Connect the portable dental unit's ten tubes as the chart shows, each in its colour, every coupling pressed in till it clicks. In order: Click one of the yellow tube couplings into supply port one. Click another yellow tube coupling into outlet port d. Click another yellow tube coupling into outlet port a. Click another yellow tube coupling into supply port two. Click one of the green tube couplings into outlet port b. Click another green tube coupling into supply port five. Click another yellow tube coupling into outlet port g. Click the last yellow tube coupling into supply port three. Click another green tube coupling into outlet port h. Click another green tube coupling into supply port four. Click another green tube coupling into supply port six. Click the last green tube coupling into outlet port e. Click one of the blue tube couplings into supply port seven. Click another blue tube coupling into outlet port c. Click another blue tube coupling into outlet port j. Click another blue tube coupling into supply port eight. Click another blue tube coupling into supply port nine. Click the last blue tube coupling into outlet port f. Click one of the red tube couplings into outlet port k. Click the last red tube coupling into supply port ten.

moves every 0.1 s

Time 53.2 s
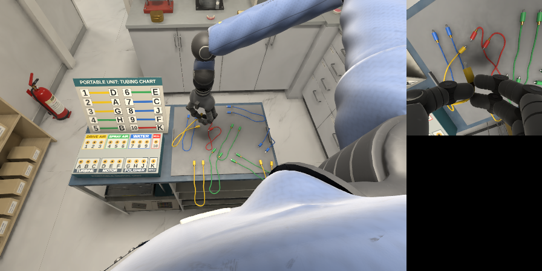C559 R494679388492600498586506450000t500488658i515508660m485505660e598547393 E475558

R504433509493510516500t500510494m500493496e567482468
R503423512492511517500t500511494i500491495m500492496e568484463
R503413514491513518500t500512493i500490494m500491495e564485459
R503408514490514517500i500489494e555486460
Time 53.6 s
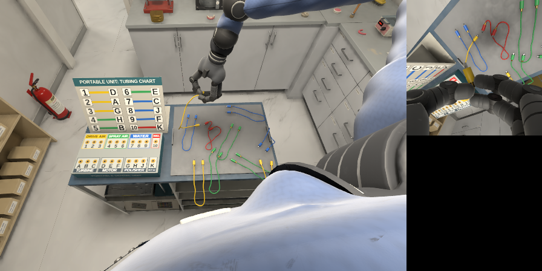C559 R494645393467594491573520434000t500489659i515508660m485504660e626538378 E475558

R502406514489514515500e544488465
R501406510489513513500e534491470
R499411505489512510500e524489477
R491428497489512505500
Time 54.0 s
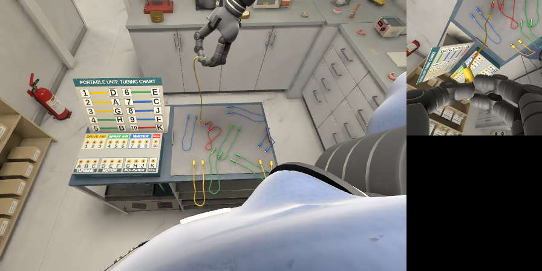C559 R495605397448584487554521418000t500489659i515508661m485504660e641532366 E475558

R480448489488512500500
R470472482487511497500
R465489478487510496500
R464498477487510496500e476492518
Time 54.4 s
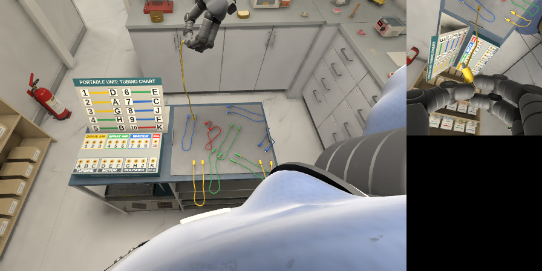C559 R484591391447583481538503408000t500489659i515508661m485504660e633527372 E475558

R465498476488511496500
R466497475488511495500
R465498476488510495500
R464499477488510495500
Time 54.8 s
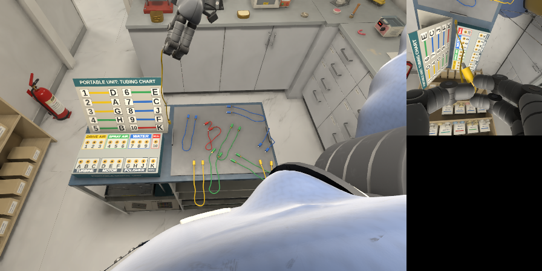C559 R469591380450583474522483404000t500489659i515508661m485504660e619524380 E475558

R464499477489511494500e468495517
R464498476489511493500e467494517
R464498476489510493500e466497517
R465499476491508494500e464498515
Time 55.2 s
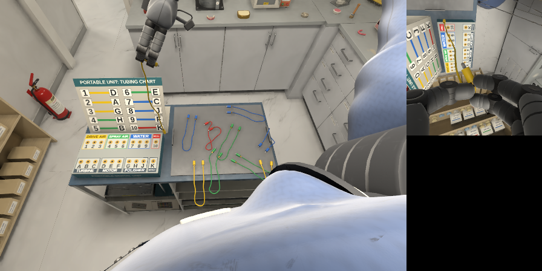C559 R453591370454583467503465406000t500489659i515507661m485504660e602521388 E475558

R465499476493506495500
R465498476494504496500
R465500477496501497500
R467508478497499498500e464503511
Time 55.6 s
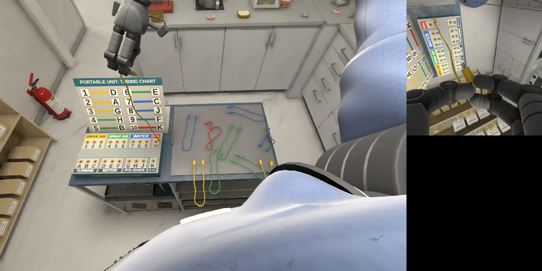C559 R438591360458583462495457410000t500489659i515507660m485504660e584520395 E475558

R471518480497499499500t500511494i500491495e469508509
R480533487499500501500t500511493i500490494
R485547494501501504500t500512492m500490495
R475555498502502506500e485539508
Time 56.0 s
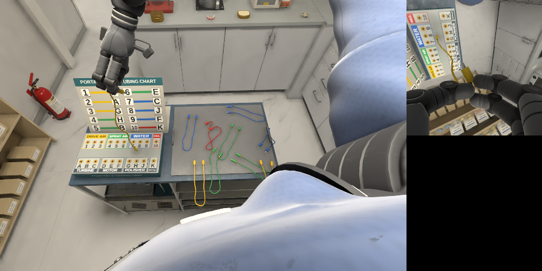C559 R428606355458582461496455411000t500489659i515507661m485504660e574528399 E475558

R458558499503502506500e469538510
R441557500503502506500e453541509
R430554500503502506500e446543508
R427551500503502507500e444543504
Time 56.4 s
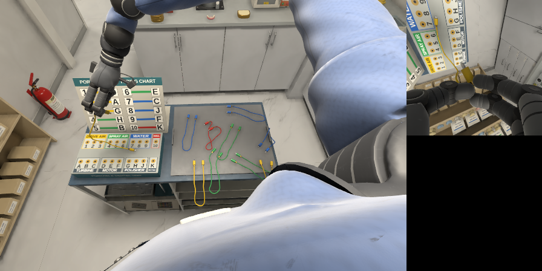C559 R403631355451579463497457410000t500489659i515507660m485504660e551544402 E475558

R429552500504503507500e445543499
R431554501505504508500e448545495
R430555503505504509500i500490494e450547491
R430557510505504510500e452550487
